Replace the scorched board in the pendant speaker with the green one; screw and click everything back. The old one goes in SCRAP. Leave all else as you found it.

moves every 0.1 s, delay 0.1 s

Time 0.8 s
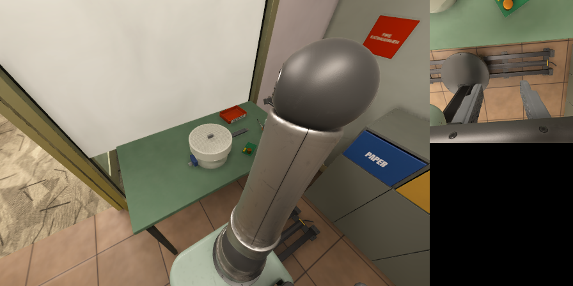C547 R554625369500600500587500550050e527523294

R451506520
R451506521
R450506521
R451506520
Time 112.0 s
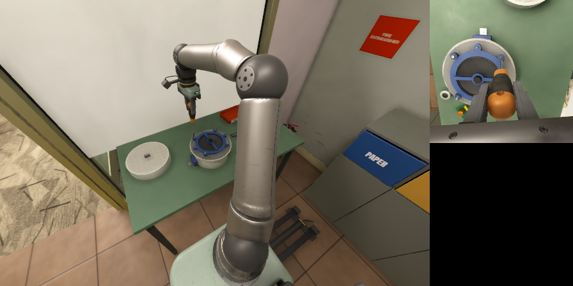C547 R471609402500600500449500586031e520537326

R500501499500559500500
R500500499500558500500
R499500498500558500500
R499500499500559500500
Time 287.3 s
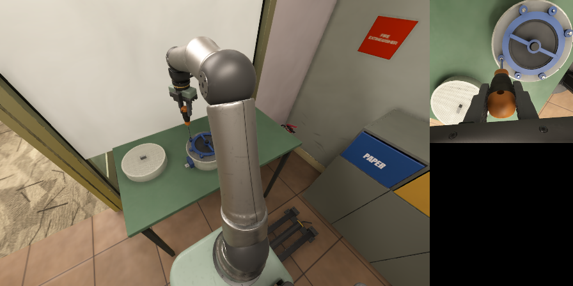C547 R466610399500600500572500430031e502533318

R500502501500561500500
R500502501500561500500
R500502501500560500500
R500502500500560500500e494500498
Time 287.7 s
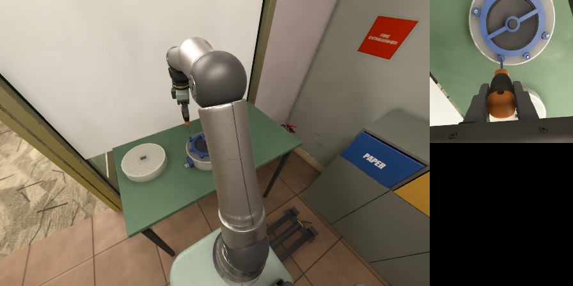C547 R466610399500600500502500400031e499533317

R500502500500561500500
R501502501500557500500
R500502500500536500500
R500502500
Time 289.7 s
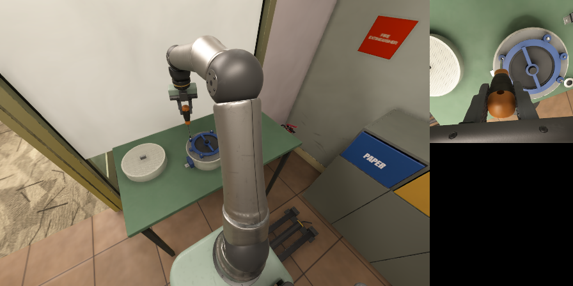C547 R466609399499600500592501539031e507533320

R501500500500442499500
R500499500500441500500
R500499500500441500500e512503506
R500500500500441500500
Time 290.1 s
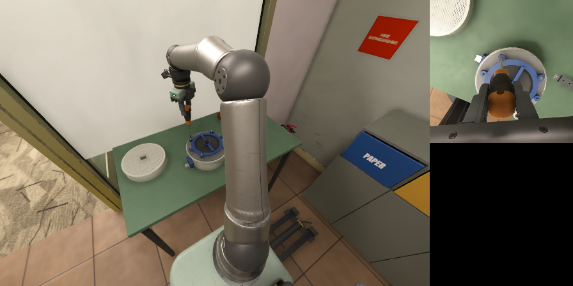C547 R466609399500600500538500593031e510534321

R500500501500441500500
R500500501500441500500
R500503500500441500500
R500506500500449500500
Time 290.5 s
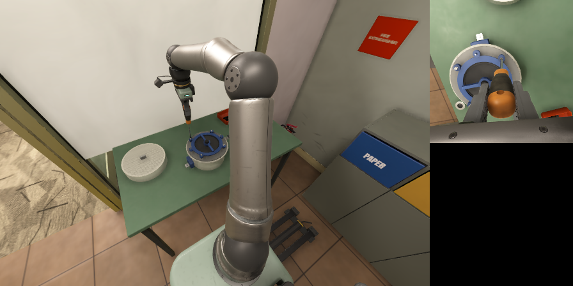C547 R466609399500600500451500587031e515536324

R500504500500491500500
R500502500500535500500
R500502499500555500500
R500502499500560500500e492496494
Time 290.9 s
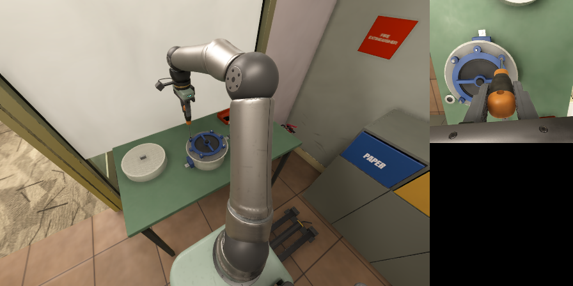C547 R466610399500600500455500589031e515536325

R500502500500561500500
R499502500500561500500
R499502500500561500500
R499502500500560500500
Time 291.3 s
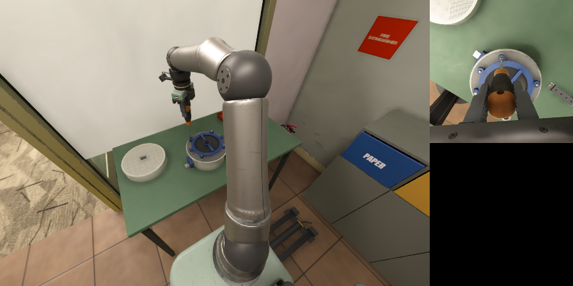C547 R466610399500600500542500591031e511535322

R500502500500560501500
R499502500500561500500
R499502500500561500500
R499502500500560500500
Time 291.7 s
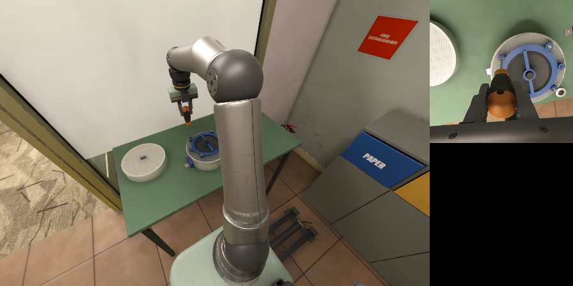C547 R466610398500600500599500513031e506533319

R499502500500561501500
R499502501500561501500
R499502501500561500500e494501499
R499502501500560500500
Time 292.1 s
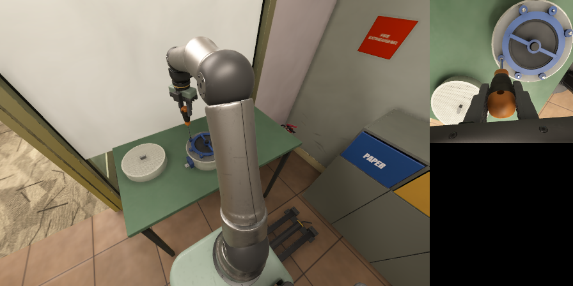C547 R466610399500600500579500439031e502533318

R500502501500560501500
R500502501500560501500
R500502501500561500500
R500502501500561500500
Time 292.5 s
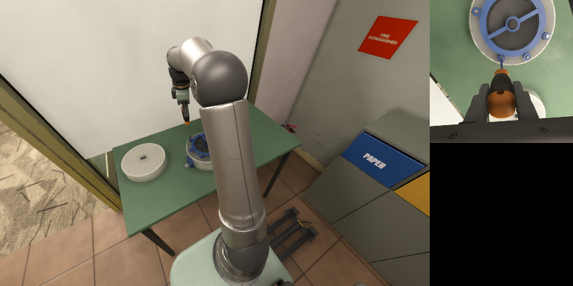C547 R466610399500600500491500400031e498533317

R500502500500561500500
R500502500500556500500
R500502500500535500500
R500502500500513500500
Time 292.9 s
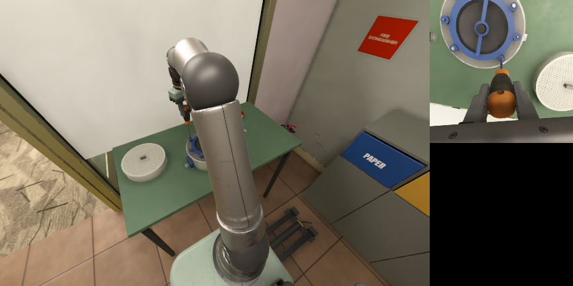C547 R466610399500600500428500431031e496533315

hold
hold
R500496500500477500500
R500491500500452500500
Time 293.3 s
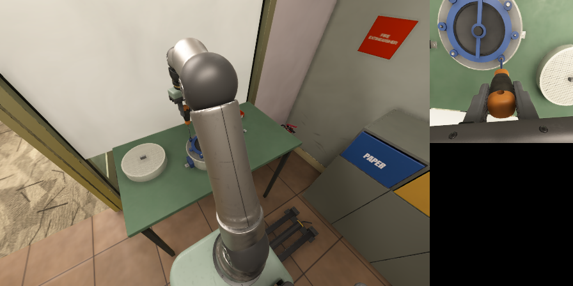C547 R466610399500600500428500431031e495533315

R500493500500442500500
R499499500500441500500
R499502500500441500500
R500502499500441500500e511500505
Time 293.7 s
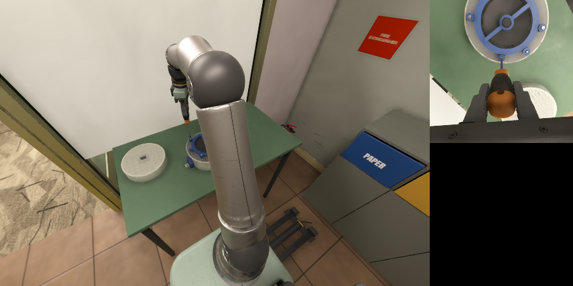C547 R466608399500600500518500402031e499533316

R500501499500441500500
R501501500500442500500
R500501499500442500500
R500500499500441500500
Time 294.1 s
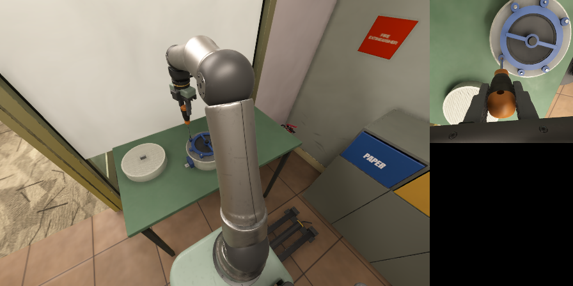C547 R466609399500600500582500443031e502533317

R501500500500441500500
R501500500500441500500
R501500500500441499500
R500500500500442499500e511502506
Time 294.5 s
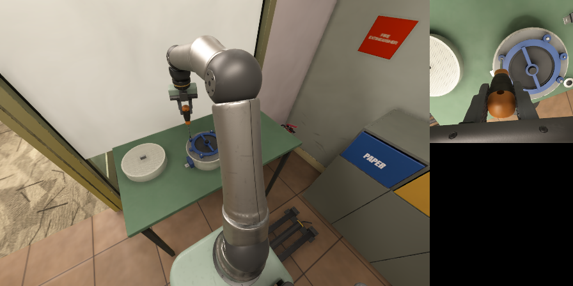C547 R466609398500600500596500529031e506533319

R500500500500442500500
R501500500500441500500
R500499500500441500500
R500500501500441500500
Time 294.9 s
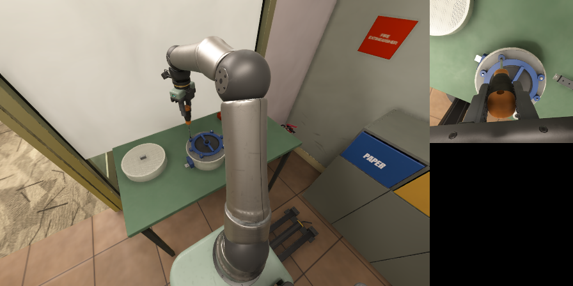C547 R466609398500600500527500596031e511534322

R501500501500441500500
R500500500500441500500
R500503500500441500500
R500506501500449500500e512506508
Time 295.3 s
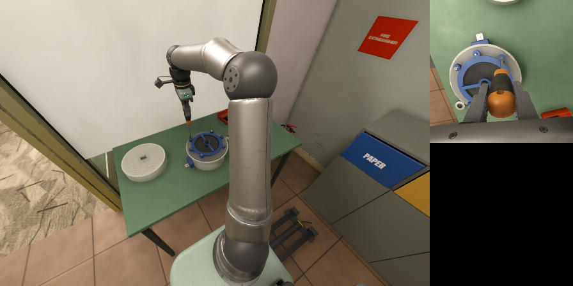C547 R466609399500600500451500587031e514535324

R500504500500491500500e504502503
R500502500500536500500e494498496
R500502499500556500500
R500502499500559500500
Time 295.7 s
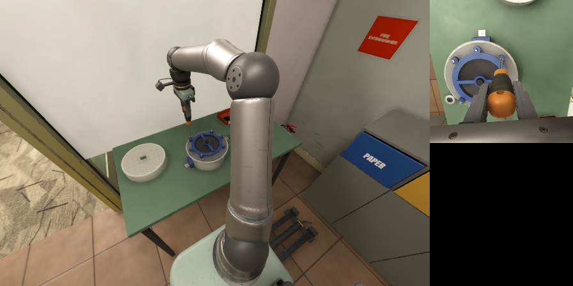C547 R466610399500600500456500590031e516536325

R499502500500560500500
R499502500500561500500
R499502500500561500500
R499502500500561501500
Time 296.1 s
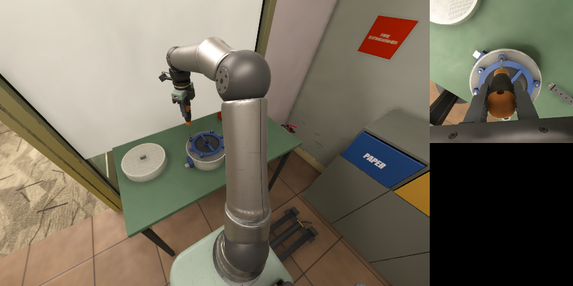C547 R466610399500600500542500591031e511534322

R499502500500561501500
R499502500500560500500
R499502500500560500500
R499502500500561501500e494499497
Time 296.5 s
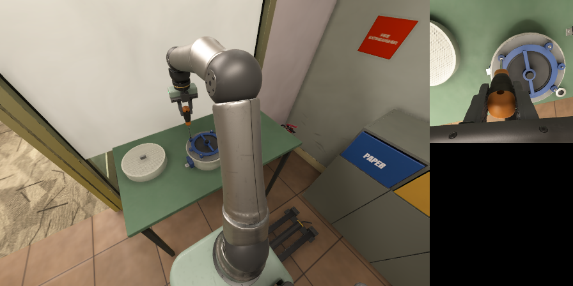C547 R466610398500600500597500524031e506533319

R499502501500561501500
R499502501500560500500
R499502501500560500500
R500502501500561500500
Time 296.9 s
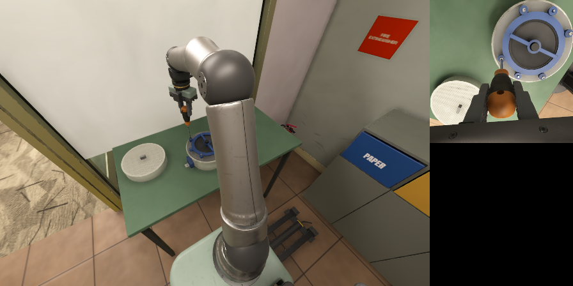C547 R466610399500600500579500439031e503533318

R500502501500561501500
R500502501500560500500
R500502500500560500500
R500502500500561500500
